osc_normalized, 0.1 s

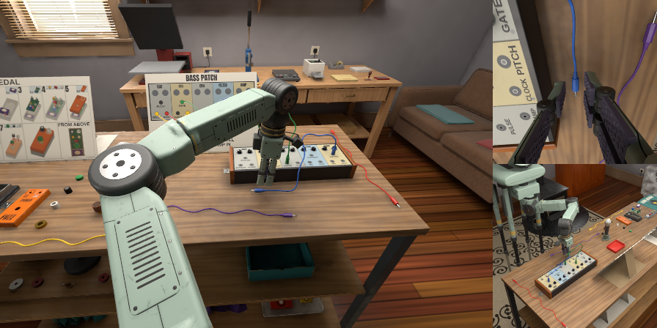R 760 -98 911, 0 8 -100, -100 9 1, 23. Base. Head -4 36. Camera 243 -6 1336, 81 -6 -59, -7 -100 0

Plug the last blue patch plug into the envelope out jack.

[-0.003, 0.003, -0.051, -0.001, -0.005, 0.008, 0.61, 0.000, 0.000, 0.000, 0.000, 0.000]
